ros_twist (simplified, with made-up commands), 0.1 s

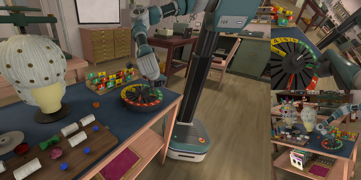R 348 -358 72, -8 10 -99, -92 39 11, 0, tips 16 39 124, 17 51 126, 6 45 62, -10 43 56, -22 42 51. Base. Camera 943 -396 414, -86 -9 -50, -13 99 4

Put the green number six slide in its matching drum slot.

twist: {linear: {x: -0.002, y: 0.000, z: -0.024}, angular: {x: -0.17, y: 0.11, z: 0.01}}
gripper: {position: 0.000}
thumb: {thumb_x: 0.000, thumb_y: 0.000, thumb_z: 0.000}
index: {index_x: 0.000, index_y: 0.000, index_z: 0.000}
middle: {middle_x: 0.000, middle_y: 0.000, middle_z: 0.000}
ring: {ring_x: 0.000, ring_y: 0.000, ring_z: 0.000}
little: {little_x: 0.000, little_y: 0.000, little_z: 0.000}
cmd_vel: {linear: {x: 0.000, y: 0.000}, angular: {z: 0.00}}
